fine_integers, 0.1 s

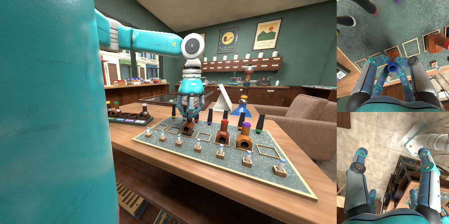R 341 -299 1128, 0 0 -100, 0 100 0, 126, tips 0 -73 123, 72 0 123, 0 72 123, -72 0 123. L 396 369 940, 0 -1 -100, 80 -60 0, 14, tips 0 14 123, 14 0 123, 0 -13 123, -13 0 124. Base. Head 58 16. Camera 126 80 1065, 50 82 -28, 85 -53 0
34136,-29872,112763,30,-31380,-77,12610,0,-7256,12322,7238,0,12328,0,7238,12327,-7239,0,12327,39562,36927,93973,28038,14048,-21,1400,0,1411,12265,1412,0,12296,0,-1329,12299,-1300,0,12355,0,0,0,10178,2874

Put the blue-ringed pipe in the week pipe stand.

34129,-29884,112766,30,-31384,-79,12610,0,-7253,12323,7235,0,12329,0,7235,12329,-7235,0,12329,38933,37945,97030,27952,14232,-32,38,0,761,11928,330,0,11745,0,-308,11759,-208,0,11762,0,4,-4,10171,2879
